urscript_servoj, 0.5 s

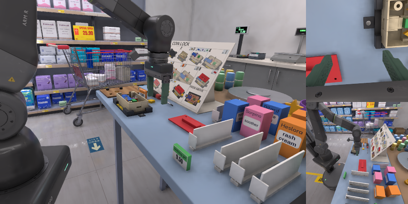R joints -28 25 92 1 63 6, 475 149 76, 0 1 -100, -37 93 1, 84. Torso joints 378. Base. Camera 370 -440 266, 14 93 -33, 99 -14 3
servoj([-0.4885, 0.4385, 1.6036, 0.0095, 1.0968, 0.1039])
rq_move(61)
set_torso([0.378])
set_base([0.000, 0.000, 0.0000])

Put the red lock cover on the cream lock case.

servoj([-0.2740, 0.5726, 1.4131, 0.0016, 1.1552, -0.1212])
